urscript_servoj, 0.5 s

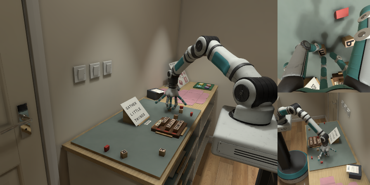R joints 45 59 69 0 52 -158, 530 -473 52, 0 0 -100, -38 93 0, 36, tips 0 -25 146, 113 -36 129, 16 22 147, -16 21 147, -111 -36 131. Torso joints 702. Base. Camera 131 809 566, 45 -85 -30, -88 -47 3
servoj([0.7899, 1.0213, 1.2040, 0.0028, 0.9162, -2.7522])
rq_move(197)
set_thumb([0.000, -0.025, 0.146])
set_index([0.113, -0.036, 0.129])
set_middle([0.016, 0.022, 0.147])
set_ring([-0.016, 0.021, 0.147])
set_little([-0.111, -0.036, 0.131])
set_torso([0.702])
set_base([0.000, 0.000, 0.0000])

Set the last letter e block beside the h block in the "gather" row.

servoj([0.7892, 1.0350, 1.2007, 0.0029, 0.9053, -2.7514])
rq_move(243)
set_thumb([0.000, -0.014, 0.146])
set_index([0.112, -0.037, 0.130])
set_middle([0.010, 0.013, 0.146])
set_ring([-0.009, 0.012, 0.146])
set_little([-0.112, -0.036, 0.130])
set_base([0.000, 0.000, 0.0001])
